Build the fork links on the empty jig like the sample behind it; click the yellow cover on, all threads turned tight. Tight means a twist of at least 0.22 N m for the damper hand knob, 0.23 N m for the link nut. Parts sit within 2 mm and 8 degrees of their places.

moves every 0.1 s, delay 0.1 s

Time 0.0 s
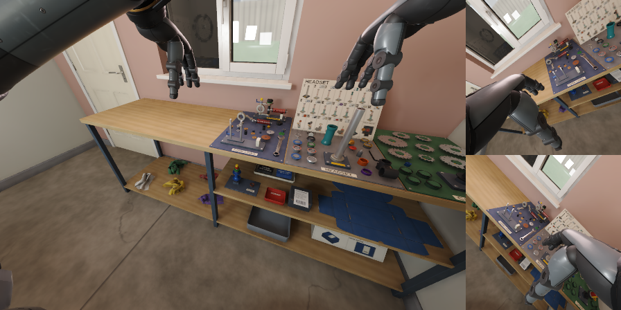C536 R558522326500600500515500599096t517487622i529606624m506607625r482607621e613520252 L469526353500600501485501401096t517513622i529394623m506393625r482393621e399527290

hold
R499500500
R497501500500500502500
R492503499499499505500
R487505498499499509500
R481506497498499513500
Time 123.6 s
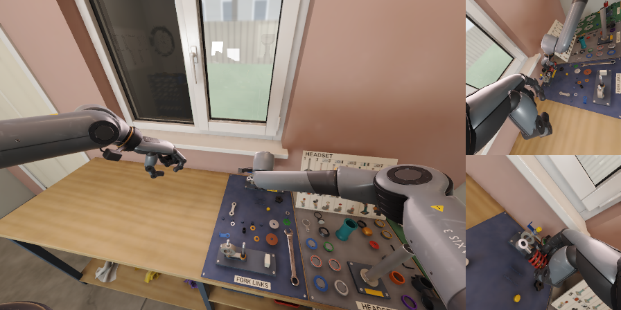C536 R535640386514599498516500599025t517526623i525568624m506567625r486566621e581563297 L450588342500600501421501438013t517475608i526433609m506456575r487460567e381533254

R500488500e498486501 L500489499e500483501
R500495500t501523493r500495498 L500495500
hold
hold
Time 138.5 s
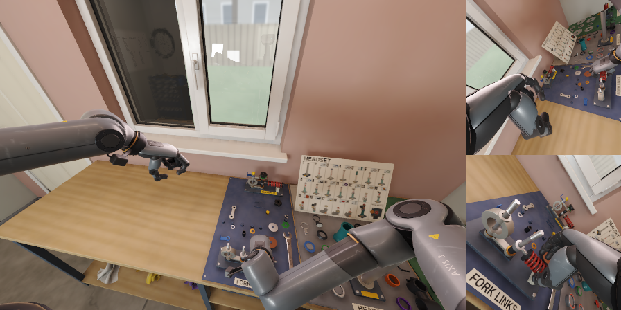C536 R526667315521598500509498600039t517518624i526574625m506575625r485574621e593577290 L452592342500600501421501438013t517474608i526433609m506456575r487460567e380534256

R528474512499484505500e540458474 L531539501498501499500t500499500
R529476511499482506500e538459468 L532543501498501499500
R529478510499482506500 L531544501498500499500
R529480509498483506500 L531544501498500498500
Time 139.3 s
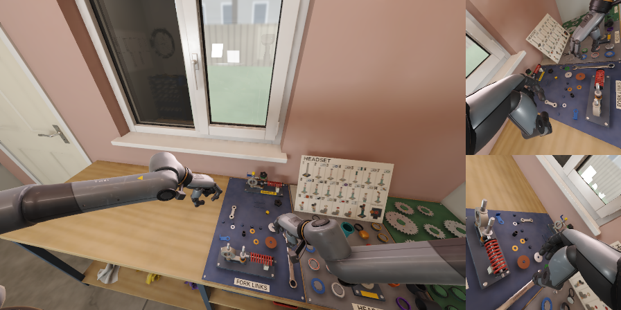C536 R549647323505600503462499592039t517519624i526574625m506575625r485574621e620548261 L478627343503600493420498440012t517473608i526434609m506456575r487460567e384565282

R545474501498489504500e507475458 L530545501497500499500
R546473498e505479457 L530545501497500499500
R543476494e503485459 L530544501498501499500
R539480490e502494461 L529544502498501499500
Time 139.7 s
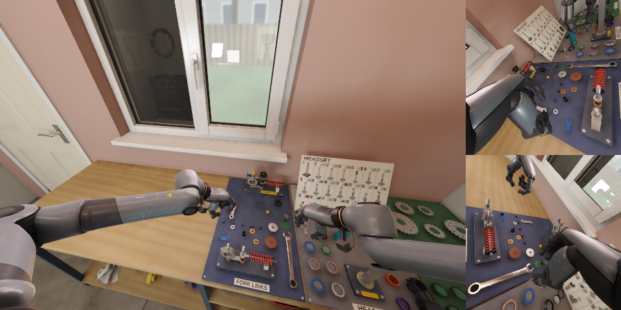C536 R570635323498600502448498585039t517519624i526574625m506575625r485574621e624536238 L493648344504599487419496441012t517473608i526434609m506456575r487460567e396586291

R531488489e503503466 L529544502
R522494490e502507475 L528544502499500499500
R514499493 L527543502
L523539502500500499500
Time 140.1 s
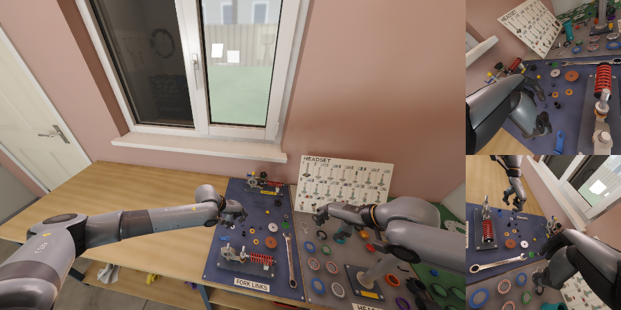C536 R581630320498600502448498585039t517519624i526574625m506575625r485574621e625538228 L504665344505599485419495442012t517473608i526434609m506456575r487460567e405596294

L517531502
L510523501
L505513501
R500499499 L501505500
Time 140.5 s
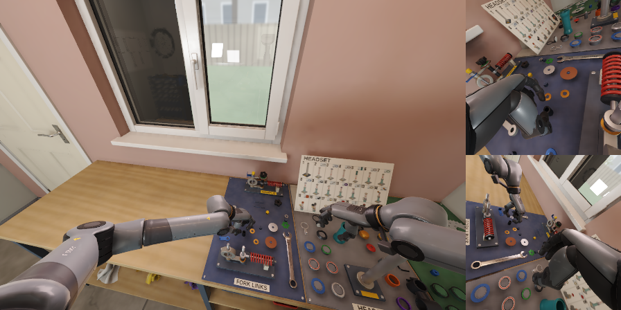C536 R582630319499600501447498585039t517519624i526574625m506575625r485574621e625538226 L512679345506599484419496442012t517473608i526434609m506456575r487460567e416605295

L500501500500500500500
hold
hold
L499500501
L498501501500499500500
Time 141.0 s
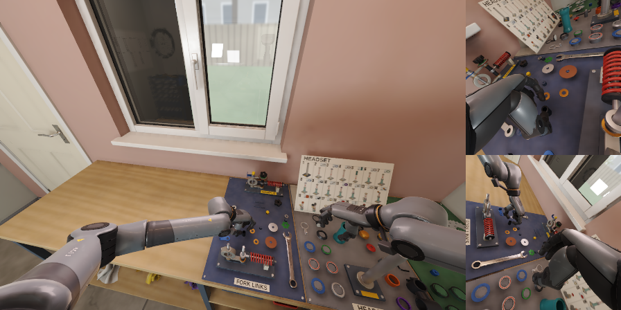C536 R582630319499600501447499585039t517519624i526574625m506575625r485574621e625538226 L512680345506599484419496442012t517473608i526434609m506456575r487460567e416605295

L498504501
L499507500
L500509500
L500509500e503500502
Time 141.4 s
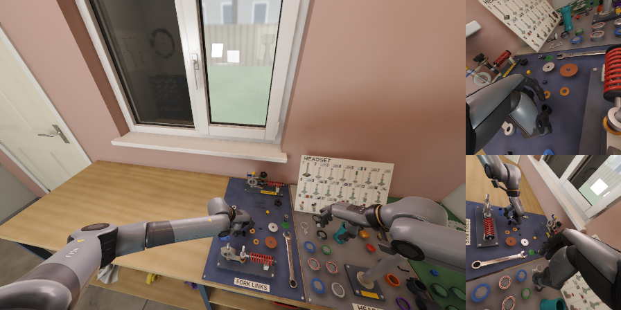C536 R582630319499600501447499585039t517519624i526574625m506575625r485574621e625538226 L512682345506599484419496441012t517473608i526434609m506456575r487460567e417606294

L499508500e502499502
L499505501e502501500
L500503500
hold
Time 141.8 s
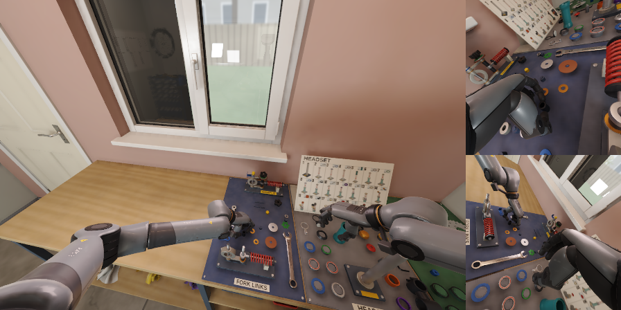C536 R582630319499600501447499585039t517519624i526574625m506575625r485574621e624538226 L512685345506599484419495441012t517473608i526434609m506456575r487460567e417606295

hold
Li500502500
Lt500496500i499505500
R500500500
Lt500496500i499505500
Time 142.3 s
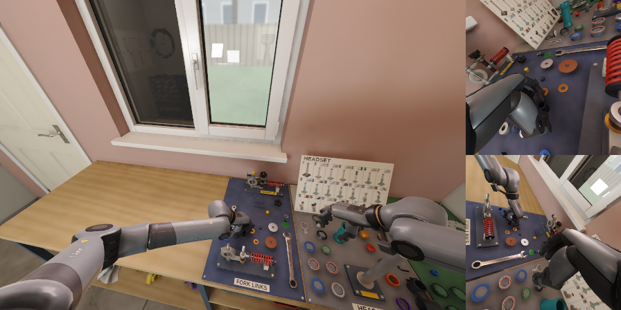C536 R582630319499600501447499585039t517519624i526574625m506575625r485574621e625538226 L512685345506599484419496441009t517472608i525437609m506456575r487460567e417606295

Li499506500
Lt500500499i500503500
Li500502498m500500499r500500499
Lt501497498i500503497m500500497r500500497
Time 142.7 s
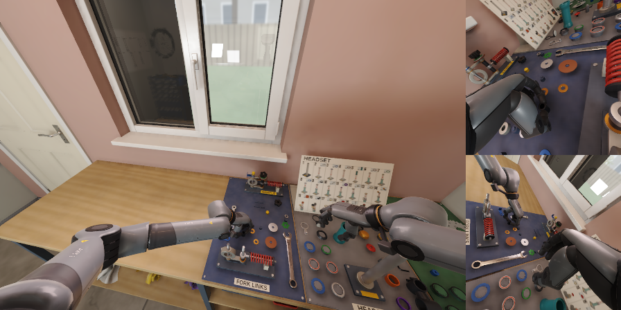C536 R582630319499600501447499585039t517519624i526574625m506575625r485574621e625538226 L512685345506599484419496441005t517471608i525441610m506456575r487460567e417606295

hold
Lt501495498i500504498m500500497r500500497
Lm500500497r500500497
Lm500500497r500500497
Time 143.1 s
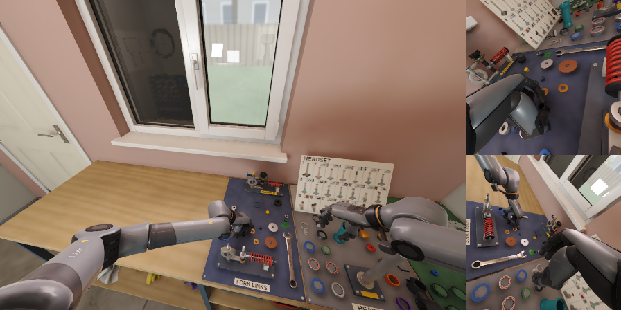C536 R582630319499600501447499585039t517519624i526574625m506575625r485574621e625538226 L512685345506599484419496441004t517470607i525441608m506456572r487460563e417606295

Li500505498m500500497r500500497
Lt501496499m500500497r500500497
L500493499
L500484499m500500497r500499497
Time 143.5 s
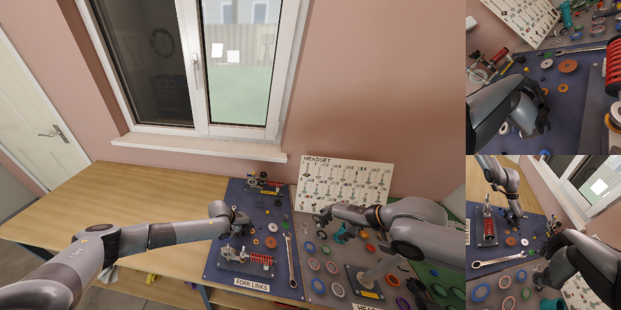C536 R582630319499600501447499585039t517519624i526574625m506575625r485574621e625538226 L512685345506599484419495441004t517470607i525442609m506456568r487460560e417606295

L499472495
L498463488m500500497
L498459481
L498459476m500499498r500498499
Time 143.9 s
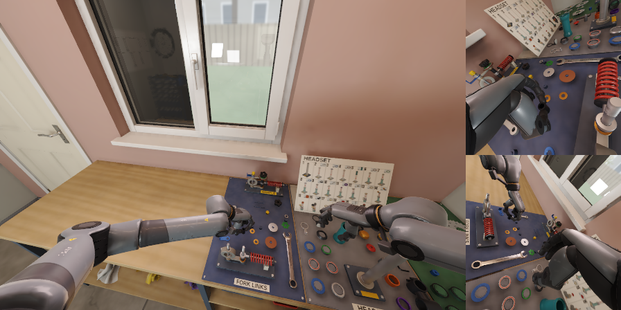C536 R582630319499600501447499585039t517519624i526574625m506575625r485574621e624538226 L511672342506599485419496441004t517470607i525442609m506456565r487459557e412603294

L498459473499501500500
L498461471
L498466470
L498472470e487490496
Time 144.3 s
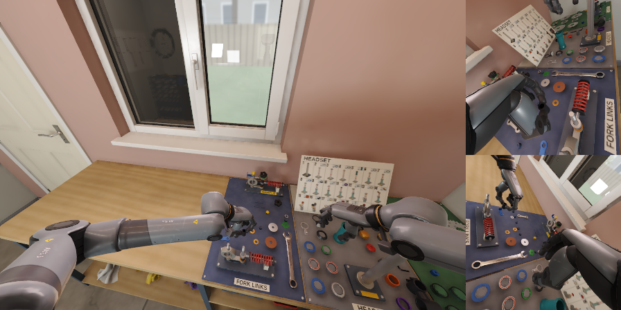C536 R582630319499600501447499585039t517519624i526574625m506575625r485574621e625538226 L510653328506599484419496442005t517470607i525442609m506455563r486457556e403597291

L498482474500500500500e490493496
L498492478
L499502484
L500509492
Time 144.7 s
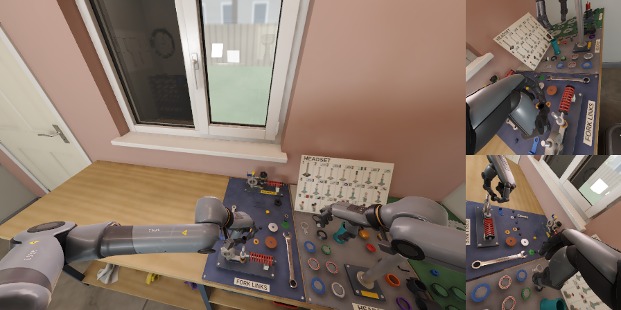C536 R582629319499600501447499585039t517519624i526574625m506575625r485574621e625538226 L510648319506599485419496441005t517470607i525442609m506455563r486457556e399595289

L500509497
hold
L500501500500501500500
hold
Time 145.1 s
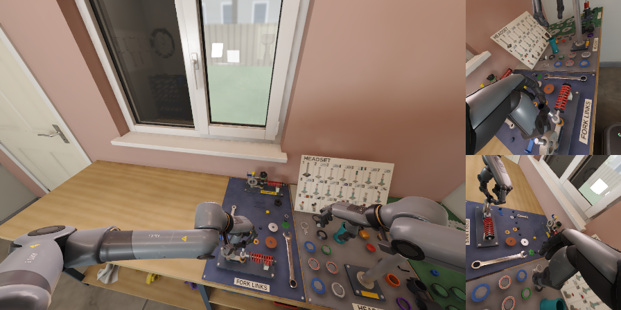C536 R582630319499600501447499585039t517519624i526574625m506575625r485574621e625538226 L509651318506599484419496442005t517470607i525442609m506455563r486457556e399597288

hold
hold
L500501500501500499500
L499503499502500497500
L499505499502500497500
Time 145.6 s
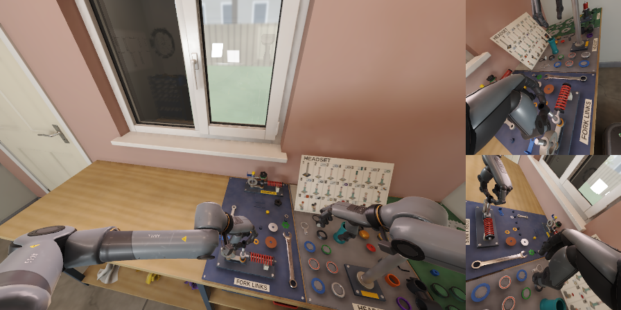C536 R582630319499600501447499585039t517519624i526574625m506575625r485574621e624538226 L510651318507599485418497442005t517470607i525442609m506455563r486457556e399597288

L499505499
L500505500
L501505500
L500504500
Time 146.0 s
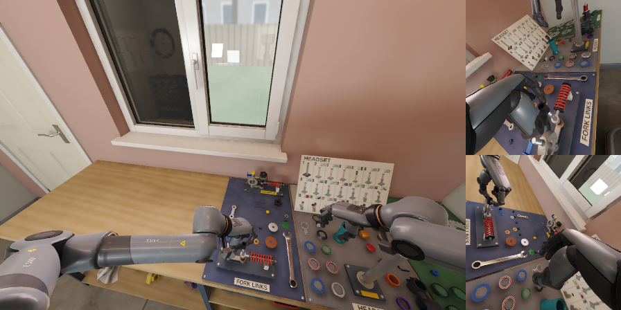C536 R582630319499600501447499585039t517519624i526574625m506575625r485574621e625538226 L510654318509599487418500442005t517470607i525442609m506455563r486457556e399598286

L500501500
hold
hold
L500506500500499500500
L500513500
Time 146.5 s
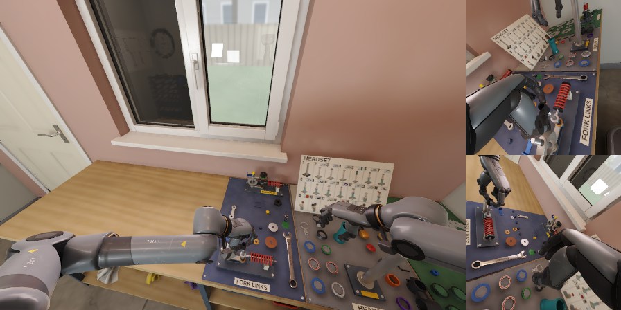C536 R582630319499600501447499585039t517519624i526574625m506575625r485574621e625538226 L510655318509599487419500442005t517470607i525442609m506455563r486457556e399599285

L500517499
L500517500
L500518500
L500517499
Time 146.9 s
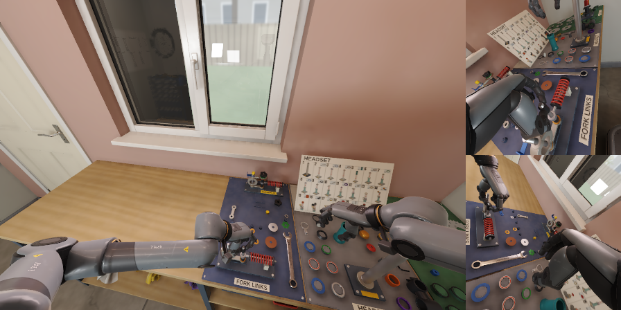C536 R582630319499600501447499585039t517519624i526574625m506575625r485574621e625538226 L510662318509599487419500441005t517470607i525442609m506455563r486457556e400602284

L500516500
L500514500
L500508499
hold
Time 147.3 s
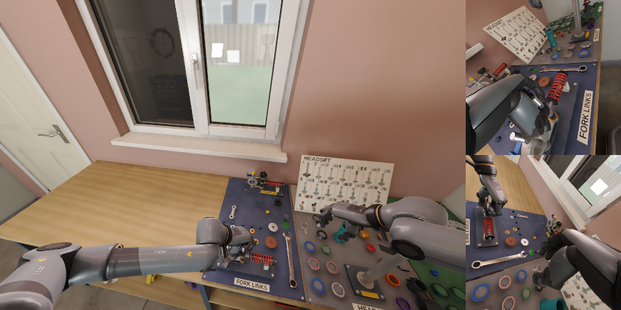C536 R582630319499600501447499585039t517519624i526574625m506575625r485574621e625538226 L510668318509599487419500441005t517470607i525442609m506455563r486457556e401605282

hold
Lt501497499i500504498
Lt500499500i500501500
Lt500501500i500499500
Lt500501500
Lt500502500i500498500
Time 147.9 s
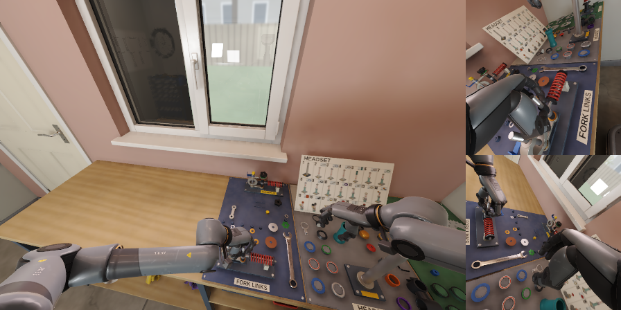C536 R582630319499600501447499585039t517519624i526574625m506575625r485574621e625538226 L510668318509599487419500441006t517471607i525441609m506455563r486457556e401605282

Lt500503500i500497500
Lt500505501i500496500
Lt500503500i500495500m500501502r500501502
Lt501500500m500500506r500502506
Lm500499507r500503506
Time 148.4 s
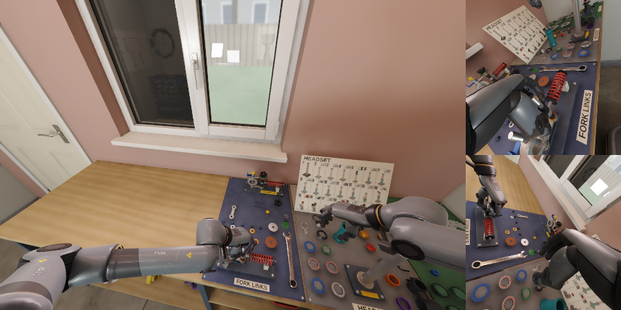C536 R582630319499600501447499585039t517519624i526574625m506575625r485574621e625538226 L510668318509599487419500441013t516475608i525437609m506455564r486457556e401605282

L500499500m500500506r500502507
L500493501m500500505r500501505
L499486501m500501504
L500480500m500501503r500500502
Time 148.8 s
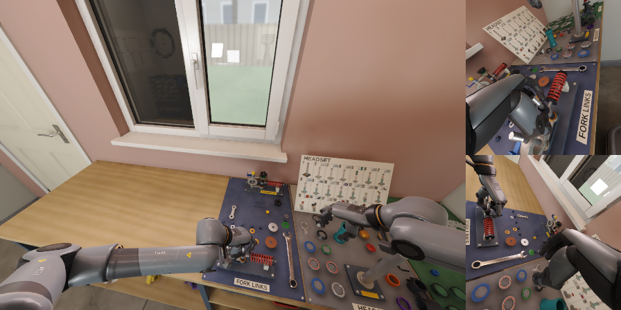C536 R582630319499600501447499585039t517519624i526574625m506575625r485574621e625538226 L510667318509599487419500441012t517473607i526434609m506456571r487460564e401605282

L500476500
L500474501m500500501
L502475504500502500500
L505484512501505500500
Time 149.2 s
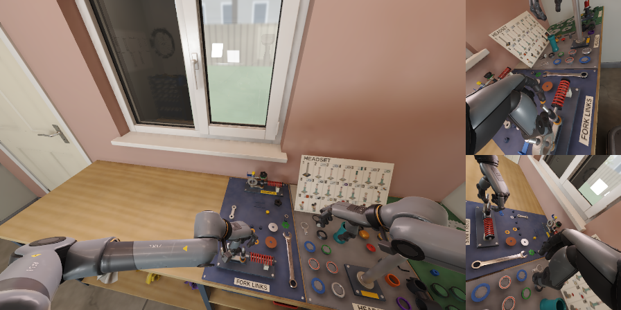C536 R582630319499600501447499585039t517519624i526574625m506575625r485574621e625538226 L510657318509599487419500441012t517473607i526434609m506457574r487460566e399601284

L508494520502508501500i500499500
L511506526502512501500
L513514530503515501500
L513518529504517501500
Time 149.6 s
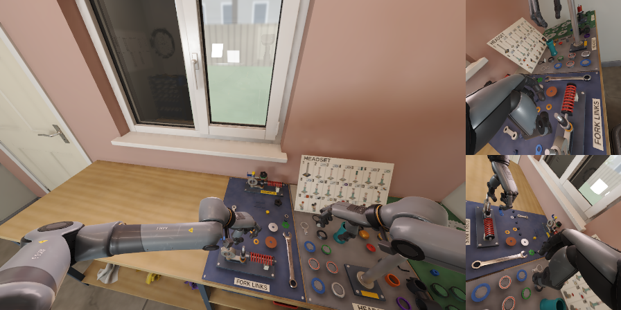C536 R582629319499600501447499585039t517519624i526574625m506575625r485574621e625538226 L513654326507599488413500451012t517473607i526434609m506456575r487460566e403596292

L511520526504519502500
L510522524505519501500e526490522
L510523523505518500500
L509526523505519501500
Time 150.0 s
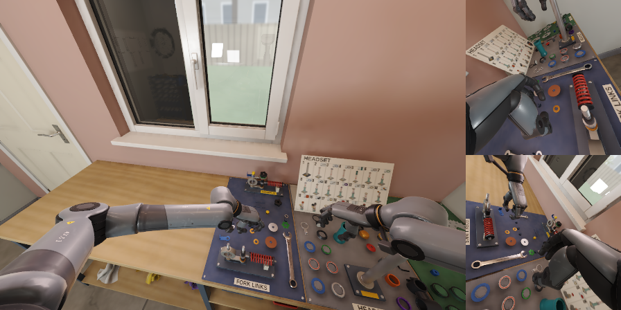C536 R582630319499600501447499585039t517519624i526574625m506575625r485574621e625538226 L518663337502600492403500477012t517473607i526434609m506456575r487460566e414593302

L509529522505519501500
L509532521504516500500
L508534518503513499500
L505529511503508499500
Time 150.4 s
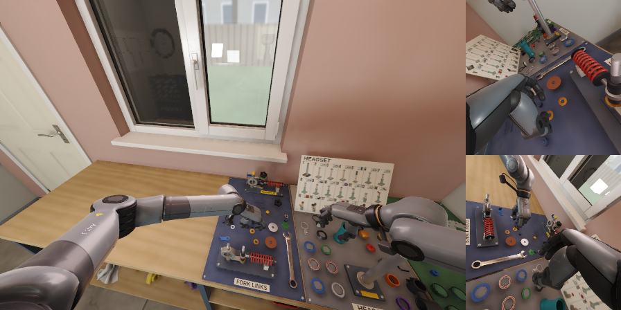C536 R582630319499600501447499585039t517519624i526574625m506575625r485574621e624538226 L522676347500600498400500503012t517473607i526434609m506456575r487460566e428594307

L502522505502503500500
L500512502
hold
L499500500
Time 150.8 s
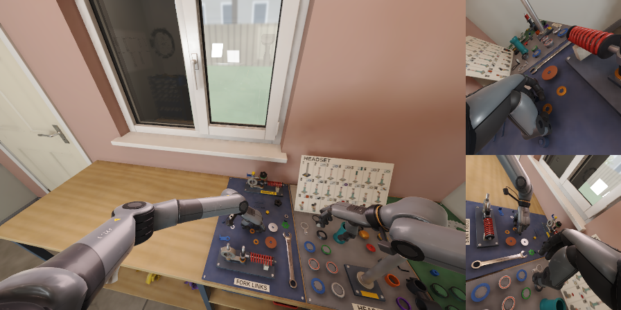C536 R582630319499600501447499585039t517519624i526574625m506575625r485574621e624538226 L523685350500600500401500510012t517473607i526434609m506456575r487460566e436599306

hold
L499501500
L499503500
L499506500
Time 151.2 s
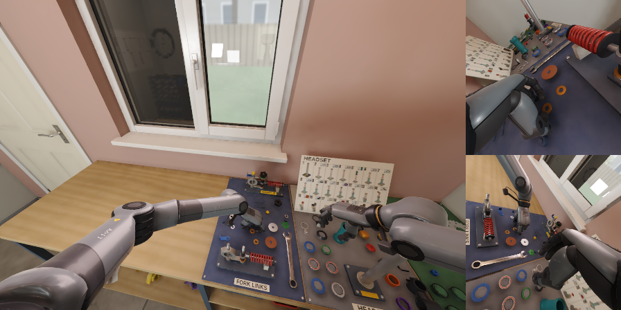C536 R582630319499600501447499585039t517519624i526574625m506575625r485574621e624538226 L523686350500600500401500510012t517473607i526434609m506456575r487460566e436600306

L500506500
L500504500
hold
Lt500501500
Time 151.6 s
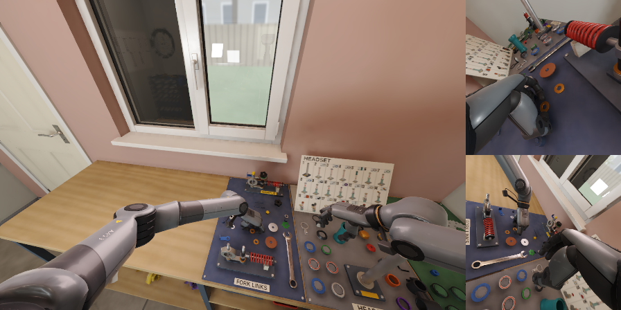C536 R582630319499600501447499585039t517519624i526574625m506575625r485574621e624538226 L523688350500600500401500510012t517473607i526434609m506456575r487460566e437601306

Lt500498500i500503500
Lt500495500i500505500
Lt500496500
Lt500497500i500505500
Lt500501499i500501499
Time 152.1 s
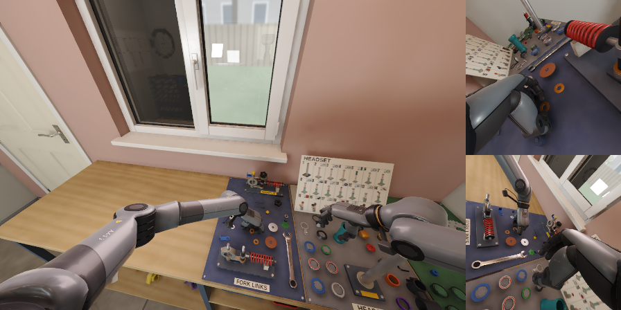C536 R582630319499600501447499585039t517519624i526574625m506575625r485574621e625538226 L523688350500600500401500510008t517471607i525437609m506456575r487460566e437601306

Lt501498499i500504498m500500498r500500499
Lt501495498i500505497m500500497r500500497
Lt501494498i500506497
Lt501493498m500500497r500500497
Li500507497m500500497r500500497
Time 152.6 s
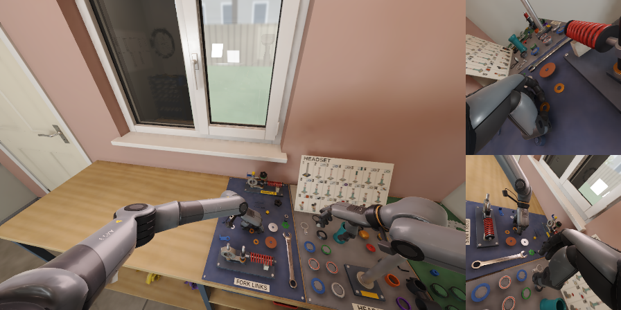C536 R582630319499600501447499585039t517519624i526574625m506575625r485574621e625538226 L523688350500600500401500510008t517472607i525438609m506456572r487460564e437601306

Lm500500497
Lm500500497r500500497
hold
L500499499m500500497r500500497
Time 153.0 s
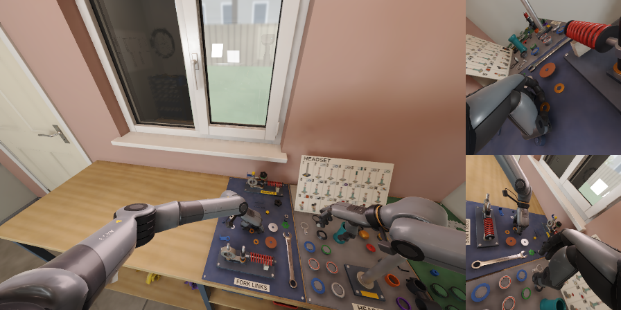C536 R582630319499600501447499585039t517519624i526574625m506575625r485574621e625538226 L523688350500600500401500510008t517472607i525438609m506456568r487460560e437600306

L499491498
L498481496500499500500m500500497r500499498
L495470489500496500500
L491464479500493500500e463479502
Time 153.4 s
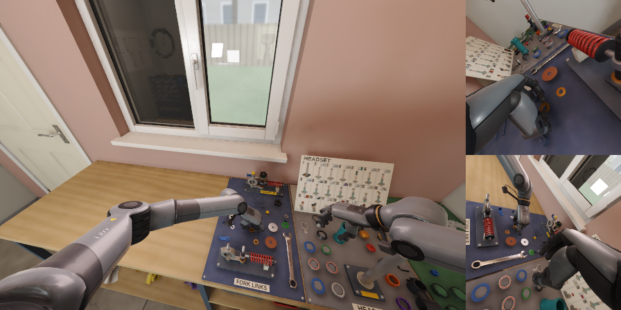C536 R582630319499600501447499585039t517519624i526574625m506575625r485574621e624538226 L522682349500600500400500509008t517472608i525438609m506456565r487459558e434599306

L489460472500490500500m500499498r500499499e459479497
L488460469499488500500
L487461468499487500500
L486463467500488500500
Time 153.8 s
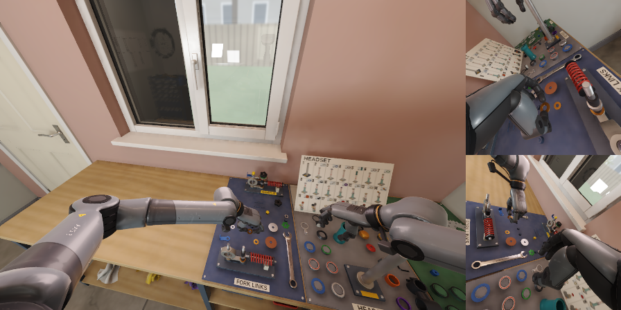C536 R582630319499600501447499585039t517519624i526574625m506575625r485574621e625538226 L517665337500600501400500493009t517472608i525438609m506455563r487458557e417591305

L487467467500489500500
L487473467499491500500
L489483472499494500500
L491493478500497500500
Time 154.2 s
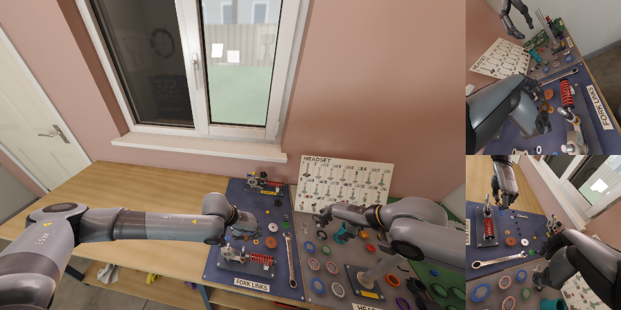C536 R582630319499600501447499585039t517519624i526574625m506575625r485574621e625538227 L511652322500600501403500477009t517472608i525438609m506455563r487458557e402589296

L494504486
L497509493
L499507498499500500500
L500503499
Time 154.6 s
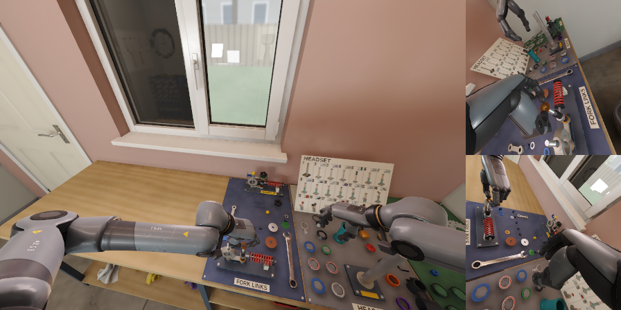C536 R582630319499600501447499585039t517519624i526574625m506575625r485574621e625538226 L509654318500600501403500477009t517472608i525438609m506455563r487458557e400590293

hold
hold
hold
L501501501500500501500
L501502501500500503500
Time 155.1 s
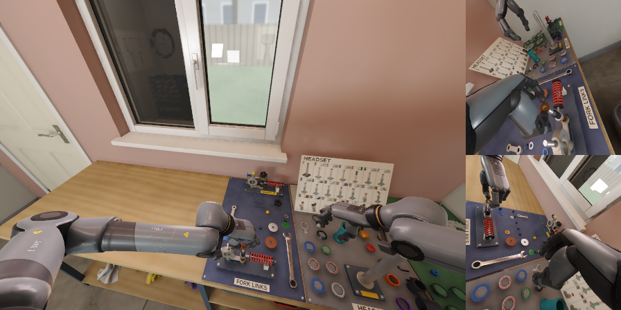C536 R582630319499600501447499585039t517519624i526574625m506575625r485574621e625538226 L510654318500600501403500476009t517472608i525438609m506455563r487458557e400590293

L501503501
L501504500
L500504500
L499503499
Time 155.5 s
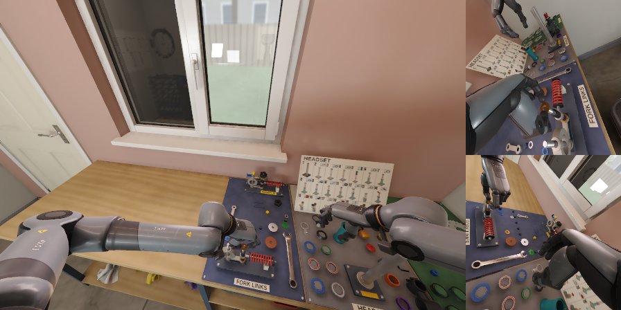C536 R582630319499600501447499585039t517519624i526574625m506575625r485574621e624538226 L510656318497600501403498476009t517472608i525438609m506455563r487458557e401591294

L499502499
hold
hold
L500500500
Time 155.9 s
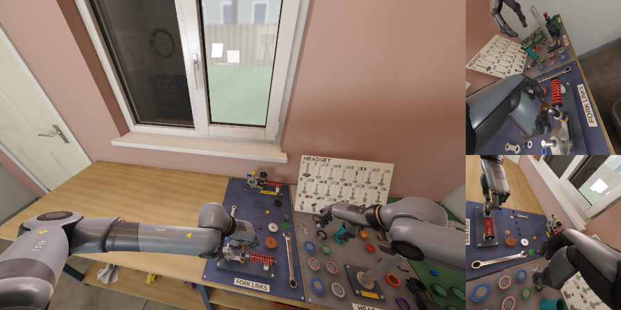C536 R582630319499600501447499585039t517519624i526574625m506575625r485574621e625538226 L510656318497600501403498476009t517472608i525438609m506455563r487458557e401591293

L500501500
L500505500
L500511500
L500514501
L500514500
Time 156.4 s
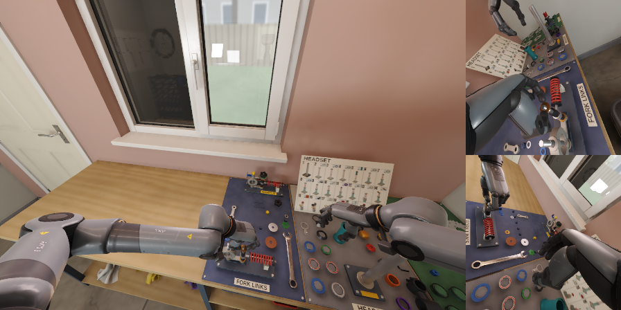C536 R582630319499600501447499585039t517519624i526574625m506575625r485574621e625538226 L510659318498600501403498477009t517472608i525438609m506455563r487458557e402593293

L500513500
L500511500
L500507500
hold
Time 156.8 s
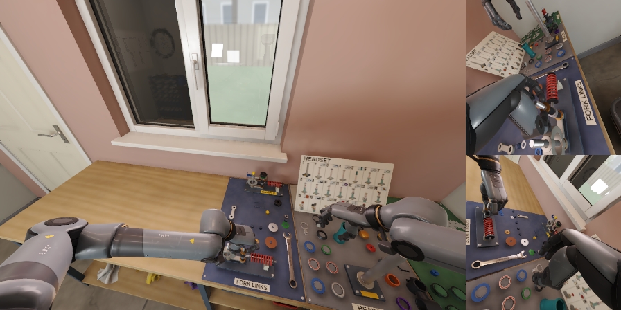C536 R582630319499600501447499585039t517519624i526574625m506575625r485574621e625538226 L510664318498600500403498476009t517472608i525438609m506455563r487458557e403595292

hold
Lt501494497i500504498r500499500
Lt500498499i500502499
Lt500501500i500499500r500501500
Lt500502500r500501500
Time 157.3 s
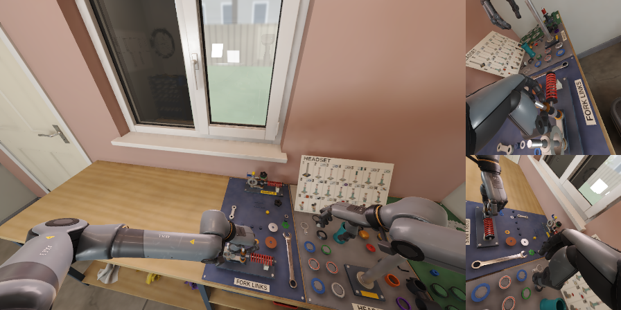C536 R582630319499600501447499585039t517519624i526574625m506575625r485574621e625538226 L510665318498600501403498476009t517472608i525438609m506455563r486457557e403596292

Lt500503500i500498500
Li500496500m500500502r500500501
Lt500501500m500500506r500501505
hold
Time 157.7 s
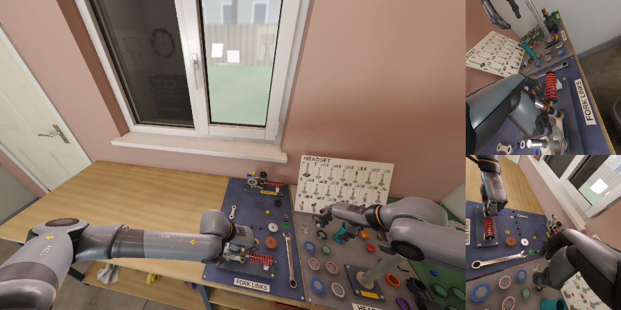C536 R582630319499600501447499585039t517519624i526574625m506575625r485574621e625538226 L510665318497600501403498476013t517475608i526435609m506455564r487459557e403596292

L500498500m500500506r500501506
L500491500m500500505r500500505
L500482500m500501505r500500505
L501477502499499500500m500501504
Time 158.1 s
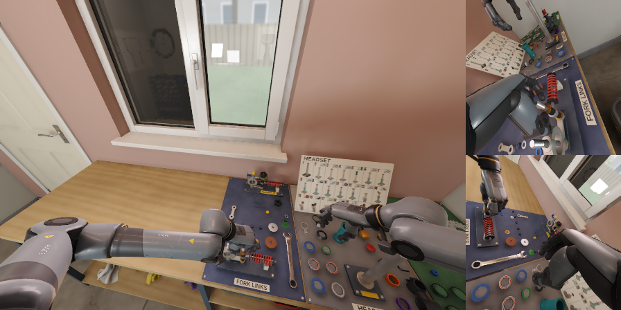C536 R582630319499600501447499585039t517519624i526574625m506575625r485574621e625538226 L510662318498600501403498476014t517474608i526434609m506455571r487460564e402595292

L504476505497497500500
L509482511495496499500
L514490518494494499500
L519503524492491499500
